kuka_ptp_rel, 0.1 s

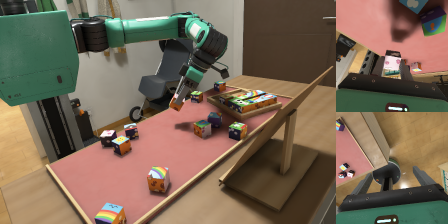R joints 116 45 -90 107 -67 102 -115, 515 -199 330, 0 0 -100, 0 -100 0, 110. L joints 80 80 -85 104 120 -93 79, 438 415 109, -32 -45 -83, 82 -58 -1, 39. Torso joints 587. Base. Camera 1077 72 385, -83 38 -41, 46 88 -11

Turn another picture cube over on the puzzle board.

L: PTP_REL {A1 -1.84, A2 4.76, A3 -0.64, A4 1.84, A5 3.75, A6 5.42, A7 2.52}
L: GRIP(35.2)
